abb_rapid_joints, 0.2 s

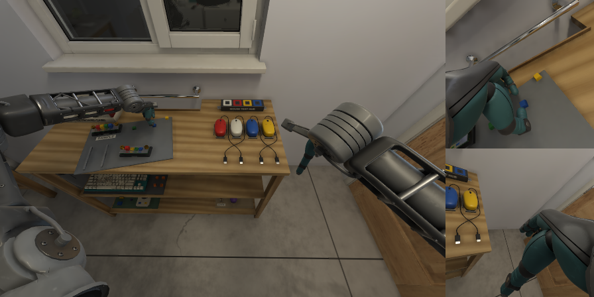R joints 97 16 -85 90 -119 87 -106, 578 40 236, 0 0 -100, 100 0 0, 96, tips 15 -12 123, 21 106 124, 4 106 125, -13 107 122. L joints 13 101 -37 92 67 -47 64, 448 697 61, -3 -3 -100, -63 -77 4, 15, tips 17 -25 106, 17 -68 107, 6 -43 74, -10 -41 66. Torso joints 389. Camera 216 49 625, 46 40 -80, 66 -76 0
T_ROB_R: MoveAbsJ [96.9,15.5,-84.5,90.5,-119.0,87.3,-105.8], vmax, fine, tool0;
T_ROB_R: g_MoveTo 96.0;
T_ROB_R: Set_thumb [14.9,-12.0,123.1];
T_ROB_R: Set_index [21.1,105.6,124.2];
T_ROB_R: Set_middle [3.9,106.3,125.3];
T_ROB_R: Set_ring [-12.5,106.7,121.6];
T_ROB_L: MoveAbsJ [13.4,101.2,-36.7,91.7,67.2,-46.6,64.4], vmax, fine, tool0;
T_ROB_L: g_MoveTo 15.4;
T_ROB_L: Set_thumb [17.4,-25.3,106.5];
T_ROB_L: Set_index [17.3,-68.2,107.2];
T_ROB_L: Set_middle [6.2,-43.3,74.2];
T_ROB_L: Set_ring [-9.9,-40.5,65.6];
Set_torso [388.6];

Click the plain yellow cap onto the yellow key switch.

T_ROB_R: MoveAbsJ [96.8,15.6,-84.5,90.5,-119.0,87.3,-105.8], vmax, fine, tool0;
T_ROB_L: MoveAbsJ [19.0,83.4,-25.5,81.3,54.9,-60.4,57.6], vmax, fine, tool0;
T_ROB_L: Set_thumb [17.3,-25.0,106.6];
T_ROB_L: Set_middle [6.5,-43.3,74.3];
T_ROB_L: Set_ring [-9.9,-40.5,66.0];
